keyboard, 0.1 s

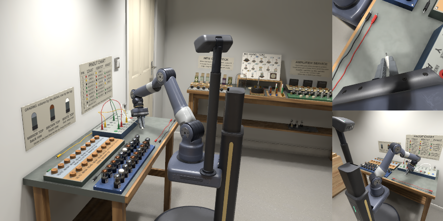R -137 719 1962, 22 86 -46, -87 -5 -49, 10. Base. Camera 767, 1 29 96, 100 -3 0

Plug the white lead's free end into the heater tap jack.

> a4 r4 w5 i3 q2 j2 x10
